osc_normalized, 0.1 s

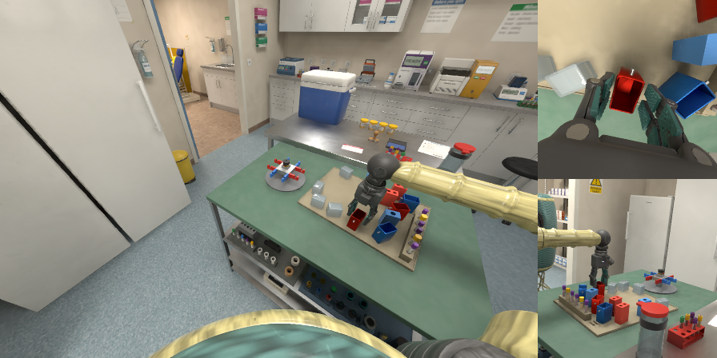R 508 -461 80, -1 -1 -100, -86 -52 1, 52. Base. Head -12 40. Camera 134 -18 641, 75 -15 -64, -20 -98 0

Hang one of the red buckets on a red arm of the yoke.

[0.004, 0.002, 0.003, 0.000, 0.000, 0.000, 0.43, 0.000, 0.000, 0.000, 0.000, 0.000]
